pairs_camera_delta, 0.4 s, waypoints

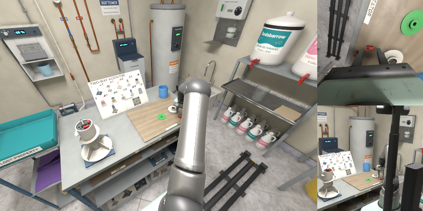R 168 61 983, 0 77 64, -88 -30 36, 40. Base. Camera 736, 0 -76 -65

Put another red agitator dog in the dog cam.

position x=+0 y=+18 z=+15 rotation rx=+0.5 ry=-1.8 rz=-2.2
